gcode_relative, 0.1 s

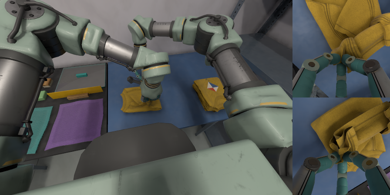R 538 -77 121, -22 -1 -98, -49 86 11, 2, tips 0 -8 148, 8 5 148, -6 6 147. L 394 -84 121, 22 0 -97, 97 1 22, 3, tips 0 9 147, 9 -5 147, -8 -4 147. Base. Head -12 54. Camera 98 -5 552, 57 -12 -82, -20 -98 1

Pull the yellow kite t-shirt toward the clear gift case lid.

T1 G91 G1 X-0.1 Y-1.8 Z-0.2 A0.0 B0.0 C0.0 S36.3
T2 G91 G1 X0.0 Y-1.8 Z-0.1 A0.0 B0.0 C0.0 S33.8
M100 (base) 0.0 -1.0 0.0
